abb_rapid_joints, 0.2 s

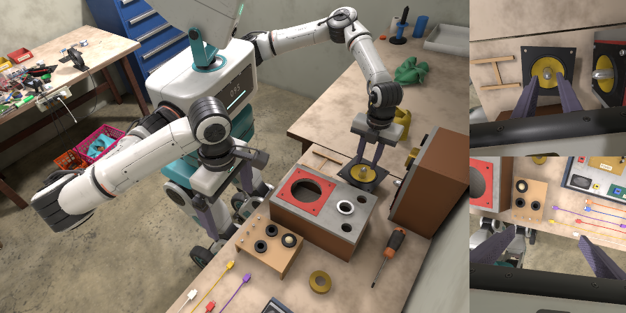R joints 141 67 -108 116 -60 107 -129, 335 -310 297, 0 0 -100, 0 -100 0, 128. L joints 107 26 -115 82 -71 76 -44, 525 146 105, -1 0 -100, 100 -7 -1, 35. Torso joints 269. Base. Camera 607 -576 853, -46 52 -72, 82 55 -12
T_ROB_R: MoveAbsJ [140.5,67.1,-107.8,116.3,-59.5,107.4,-129.1], vmax, fine, tool0;
T_ROB_R: g_MoveTo 128.0;
T_ROB_L: MoveAbsJ [107.3,25.9,-114.7,82.1,-71.4,76.1,-43.7], vmax, fine, tool0;
T_ROB_L: g_MoveTo 35.1;
Set_torso [268.8];
Set_base [0.0,0.0,0.0];

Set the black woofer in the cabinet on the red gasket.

T_ROB_L: MoveAbsJ [107.6,25.9,-114.8,82.6,-71.6,75.9,-43.2], vmax, fine, tool0;
